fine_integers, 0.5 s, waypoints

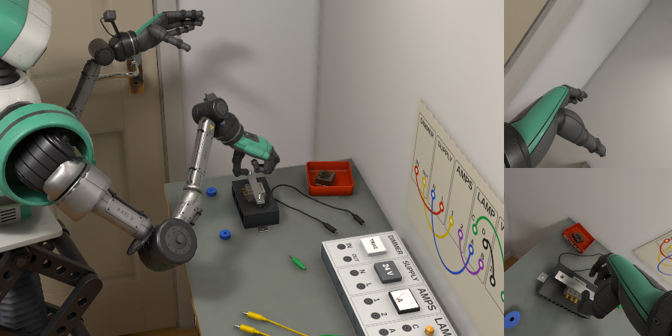R 533 -161 100, -1 -1 -100, 95 -32 0, 17, tips 17 24 106, 17 70 108, 6 43 74, -10 41 66, -22 40 59. L 522 112 362, 74 -67 -8, -66 -70 -27, 96, tips 15 12 123, 21 -106 124, 4 -106 125, -13 -107 122, -28 -104 102. Camera -300 -1540 1242, 42 70 -57, 86 -51 0
53305,-16147,9967,25454,18299,-230,1705,1708,2444,10625,1692,6959,10758,637,4339,7426,-1018,4055,6625,-2160,3964,5864,52189,11245,36238,18399,-10253,18922,9600,1504,1196,12310,2112,-10564,12424,396,-10617,12530,-1256,-10691,12153,-2814,-10438,10221

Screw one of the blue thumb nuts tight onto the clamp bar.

53319,-16165,11163,25463,18296,-252,2035,1756,2093,11123,1692,7408,11408,588,4390,8031,-1023,4072,6600,-2154,3925,5899,52168,11247,36236,18400,-10255,18920,9600,1502,1195,12310,2112,-10562,12425,396,-10616,12531,-1257,-10692,12153,-2815,-10437,10222
